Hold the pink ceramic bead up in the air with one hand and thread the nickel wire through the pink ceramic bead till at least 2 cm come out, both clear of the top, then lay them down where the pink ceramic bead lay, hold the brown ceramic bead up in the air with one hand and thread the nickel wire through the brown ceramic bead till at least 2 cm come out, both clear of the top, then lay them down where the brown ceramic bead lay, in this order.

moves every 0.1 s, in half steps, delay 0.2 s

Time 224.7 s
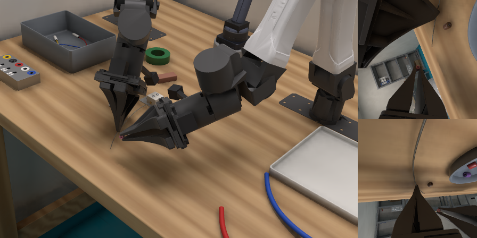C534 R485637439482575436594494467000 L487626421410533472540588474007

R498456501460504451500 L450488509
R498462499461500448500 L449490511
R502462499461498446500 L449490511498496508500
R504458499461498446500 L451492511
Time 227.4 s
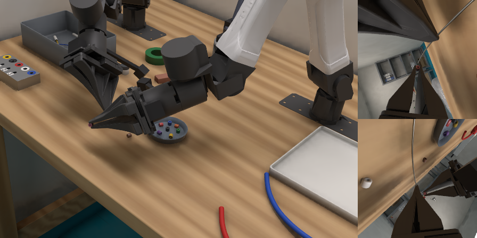C534 R480632443509547412573437473000 L473625429409527467536589473007

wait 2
L500500508496508499500
L500502516494514498500
L498502522492518498500
L497502524492518498500
hold
L499500512496510499500
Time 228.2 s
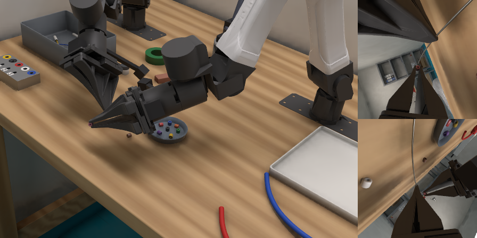C534 R480632443509547412573437473000 L473625429408526470535589470007

L498500506498504499500
L498500499502500501500
hold
hold
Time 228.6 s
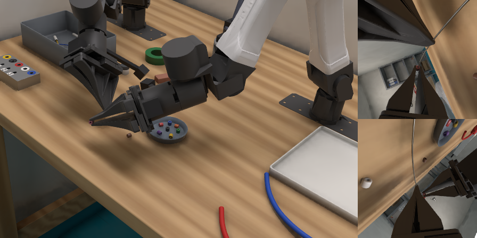C534 R480632443509547412573437473000 L473625431408526472535588468007

L500500508496508499500
L500502515490514497500
L501502519486520498500
L502504521484520498500
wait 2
L500500506496506499500
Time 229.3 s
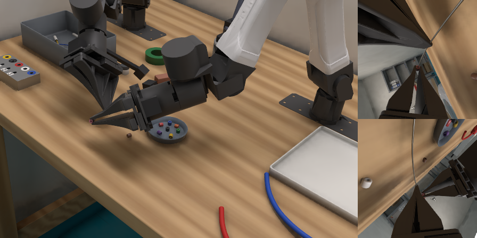C534 R480632443509547412573437473000 L473626432406526476534586462007

L500498500498502499500
L500498500500500500500
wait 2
L505500512504506501500
L510502524508510502500
L512504532510514503500
L515506535512516503500
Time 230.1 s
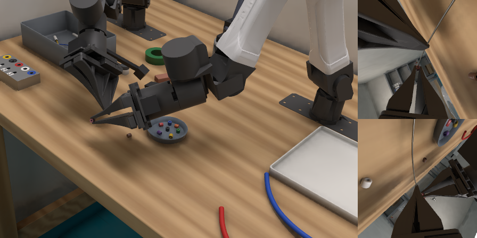C534 R480632443509547412573437473000 L473626433406526478533585460007

L515506535512516503500
L514502533510516503500
L514502533510516503500
L514502531510514503500
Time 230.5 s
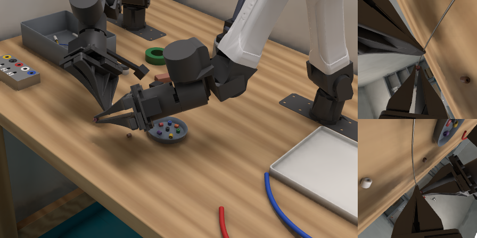C534 R480632443509547412573437473000 L474627436405527484531587462007

L511500526
L507498519
L502496507501504502500
L498496499499502502500
